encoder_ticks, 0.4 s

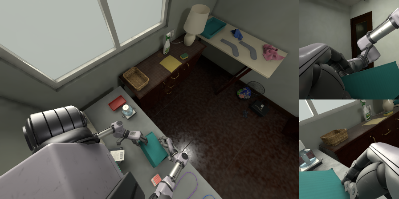R joints -2 -6 64 67 -71 -48, 277 15 92, -46 71 -54, 81 58 7, 0, tips 14 47 120, 21 52 125, 5 49 124, -12 43 56, -28 41 51. L joints -37 9 92 113 -57 -91, 154 74 150, 11 -79 -61, -77 32 -55, 49, tips 17 -12 125, 23 -76 125, 5 -77 126, -11 -40 66, -27 -37 59. Torso joints 742. Base. Camera 198 46 1011, 26 31 -91, 77 -64 0
2021,1980,2782,2810,1240,1507,0,14,47,120,21,52,125,5,49,124,-12,43,56,-28,41,51,1629,2156,3092,3331,1399,1009,49,17,-12,125,23,-76,125,5,-77,126,-11,-40,66,-27,-37,59,742,0,0,2048

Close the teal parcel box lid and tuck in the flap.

2020,1980,2781,2810,1240,1507,0,17,61,115,20,40,121,5,40,120,-12,42,57,-28,40,52,1632,2156,3088,3333,1394,1004,0,18,-46,117,22,-60,122,5,-60,121,-11,-40,63,-27,-37,57,741,0,0,2048
